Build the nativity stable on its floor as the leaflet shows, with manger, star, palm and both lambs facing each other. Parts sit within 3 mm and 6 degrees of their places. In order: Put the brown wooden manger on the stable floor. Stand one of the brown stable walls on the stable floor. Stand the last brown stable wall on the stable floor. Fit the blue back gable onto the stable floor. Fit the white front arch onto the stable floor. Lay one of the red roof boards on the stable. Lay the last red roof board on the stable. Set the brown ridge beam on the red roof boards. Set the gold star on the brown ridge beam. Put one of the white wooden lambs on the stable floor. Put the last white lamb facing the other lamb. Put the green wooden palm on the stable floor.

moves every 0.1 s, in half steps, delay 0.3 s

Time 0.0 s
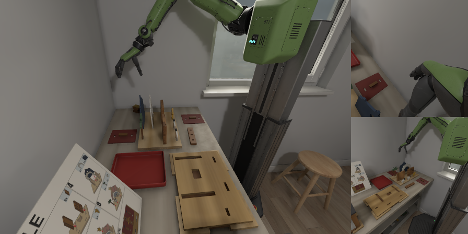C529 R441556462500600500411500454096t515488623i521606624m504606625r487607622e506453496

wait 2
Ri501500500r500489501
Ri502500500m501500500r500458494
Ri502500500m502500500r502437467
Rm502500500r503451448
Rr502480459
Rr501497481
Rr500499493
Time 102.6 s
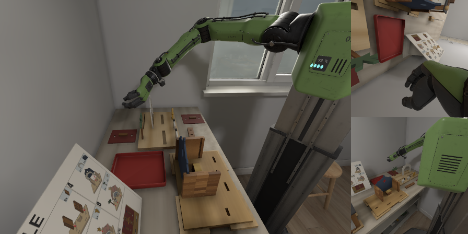C529 R448570409409542501513530406023t515528625i524566626m506566626r490540566e536502468

R487502541496536505500
R492502542495536503500
R493502543495536503500
R496502546495534503500
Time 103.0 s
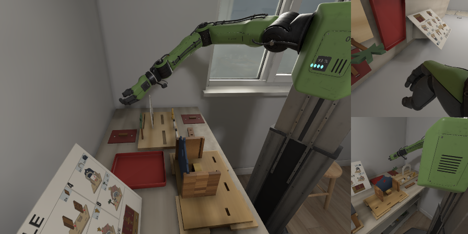C529 R444570419412540524486527405023t515528625i524566626m506566626r490540566e538507470

R500502544495534503500
R503502544493536505500
R507504542493536505500
R510506542495536503500
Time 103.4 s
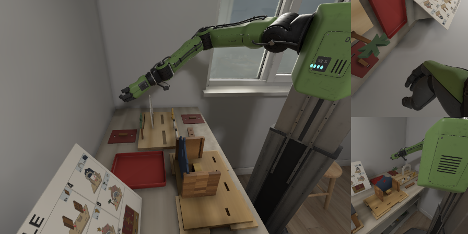C529 R442571430420540545461523411023t515528625i524566626m506566626r490540566e540511471

R513506541495536503500
R515506538495536503500
R519506536495536503500
R522508536495536503500
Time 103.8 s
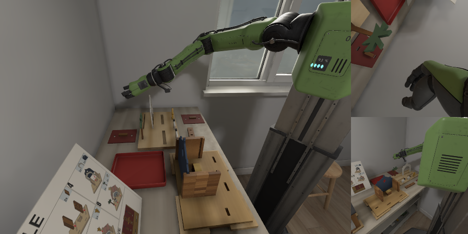C529 R445572440434540563438517424023t515528625i524566626m506566626r490540566e542517471

R525506536495536503500
R528508535495536503500
R530508532496536502500
R534508531496536502500
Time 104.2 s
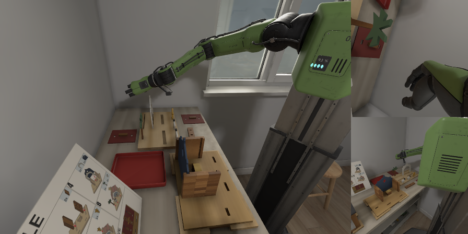C529 R450574449452542577419513442023t515528625i524566626m506566626r490540566e544523470

R538508526495536503500
R539508524496536502500
R540508520497534500500
R536506516499528502500
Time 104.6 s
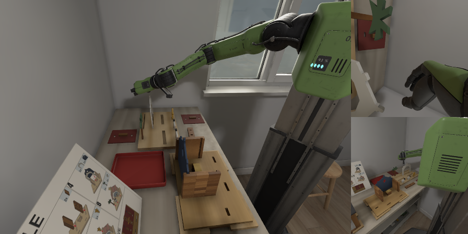C529 R457576456473545585407509465023t515528625i524566626m506566626r490540566e546528469

R522504510499516502500
hold
hold
hold
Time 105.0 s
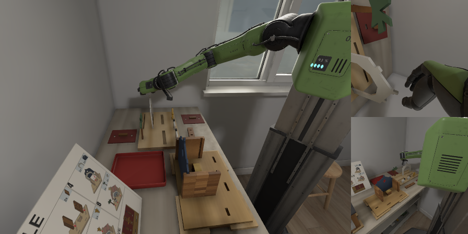C529 R466578460492548588401508487023t515528625i524566626m506566626r490540566e547532468

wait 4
R500526503493502499500
R502550504487502500500
R503550503487500500500
R502536501490500500500
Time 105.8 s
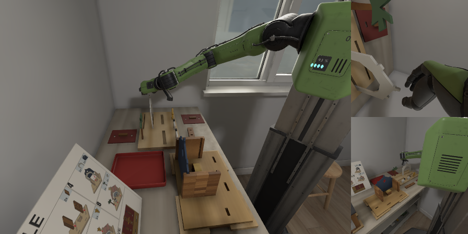C529 R466579460493548587401507488023t515528625i524566626m506566626r490540566e547533468

R501526498493500499500
R501520498496500499500
hold
R500504500
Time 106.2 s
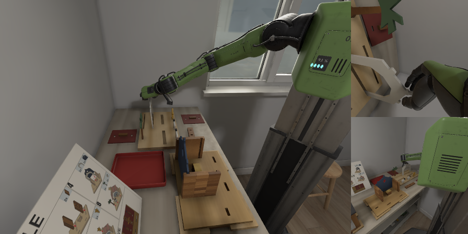C529 R467589461494555583401507488023t515528625i524566626m506566626r490540566e550537467

hold
hold
Rt500506500i500495500m500495500
Ri500494500m500494500
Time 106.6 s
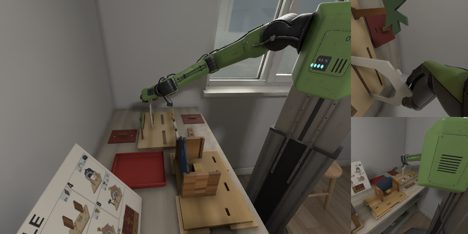C529 R467591461494557582401507488023t515528625i524566626m506566626r490540566e550538467

Rt500506500i500494500m500494500
Rt500505500i500494500m500494500
Rt500505500i500494500m500494500
Rt500505500i500494500m500494500
Rt500506499i500493499m500494499
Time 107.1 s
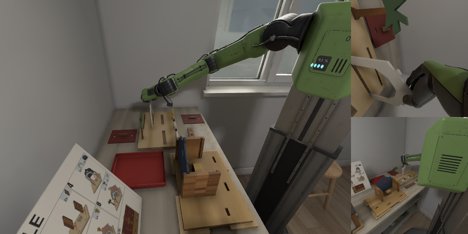C529 R467591461494557582401507488011t515534625i524560626m506559626r490540566e550538467

Rt500504498i499498499m500497498
Rt500508497i498498498r500500497
hold
Rr500500497
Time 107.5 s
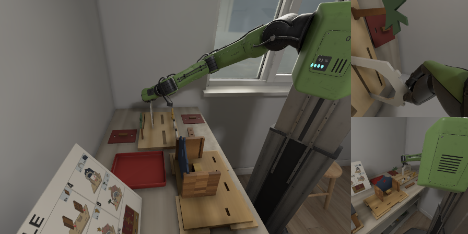C529 R467590461494557582401507488003t515536625i525554626m506554626r490540566e550538467

Rt501506498i500497499m499496498r500500497
hold
R501498498
R501486496503500500500r500501498
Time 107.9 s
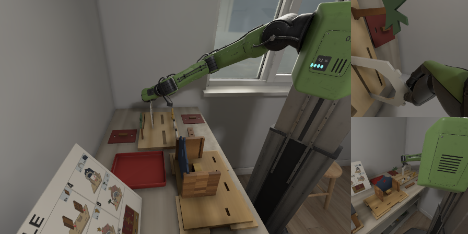C529 R467591461494557582401507488002t515537624i523555625m507555626r490540562e550538467

R502472491506500502500
R511458486509500502500
R525446482514500501500
R542432477519500502500
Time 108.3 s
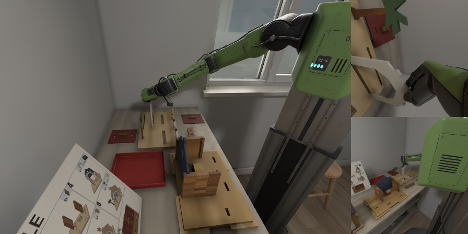C529 R467589461494556583401508488002t515537624i524555625m506555625r490541560e549537467

R555422473523500503500
R562418468524498502500
R555420464523494503500
R521434455512484504500
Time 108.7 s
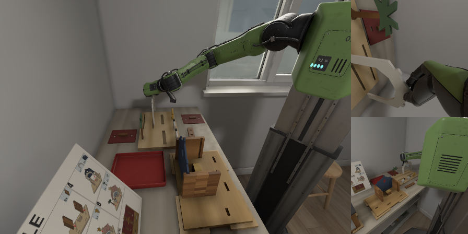C529 R473576457492546588401507488002t515537624i524555625m506554625r490541559e547528471

R483452445502474504500
R460466439493468505500
R452474438491466505500
R455478438491464505500
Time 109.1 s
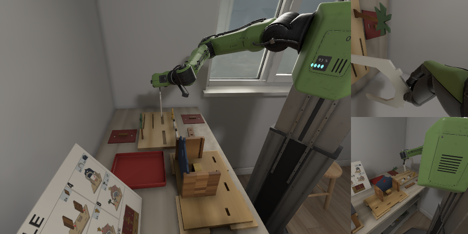C529 R480560448482535592402506479002t515537624i524555625m506554625r490541559e543518471

R458478435491464505500
R462474433491464505500
R466472431491464505500
R470472429491464505500
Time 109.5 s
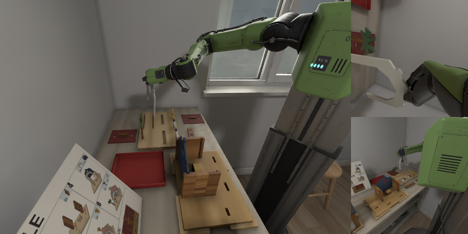C529 R470555434459540582411500455002t515537624i524555625m506554625r490541559e540513470

R476470429491464505500
R480466430492462507500e481438492
R484464428493462505500e481434492
R491466426495462503500
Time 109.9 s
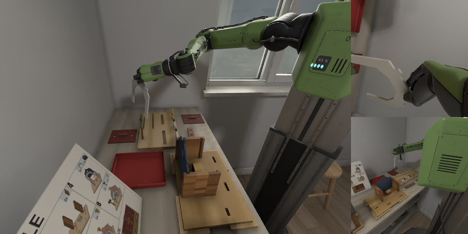C529 R462549419438543565426494433002t515537624i524555625m506554625r490541559e539511470

R495464427495462503500t499506498m500497499
R500464430495464503500
R504464431495464503500
R510464431496462505500
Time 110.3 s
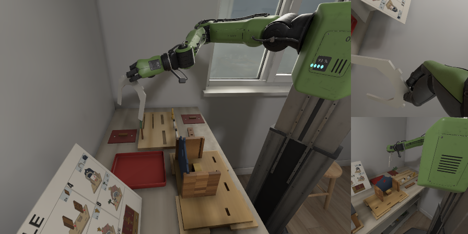C529 R459542403421543544447488416002t515537624i524555625m506554625r490541559e536500468

R514464432496462505500
R519464435496462505500
R524464439498464506500
R528466440499464504500
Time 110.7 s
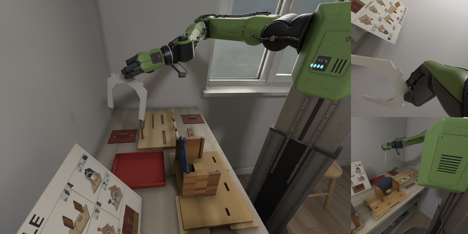C529 R460534387411542519472484405002t515537624i524555625m506555626r490541559e535496467

R531466443499462504500
R537466445499462504500
R540466450500462503500
R545470454502462504500
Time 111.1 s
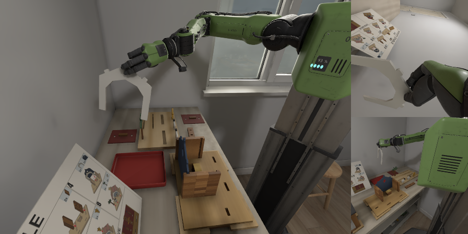C529 R465526373408539494499483401002t514537624i524555625m506555626r490541559e535492466

R548472457502462504500
R551472459502464504500
R553472463503464503500
R556474469503462503500t501506498m500496498
